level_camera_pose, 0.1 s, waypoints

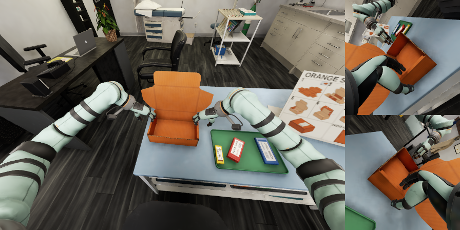R 136 444 320, 3 99 14, -98 0 20, 41, tips 13 12 104, 18 66 105, 3 66 105. L -134 444 350, 0 99 14, -100 0 3, 42, tips 13 -12 105, 18 -66 106, 3 -67 105. Base. Head 4 40. Camera 542, -1 76 65, 100 1 0
R534611330503599514402500520041t500500500i500500500m500500500 L466611337500599514400500503042t500500500i500500500m500500500 B500500500 E500500

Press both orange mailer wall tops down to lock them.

R535612330503599514402500520043 L465612337500599514400500502042m500499500 E496498
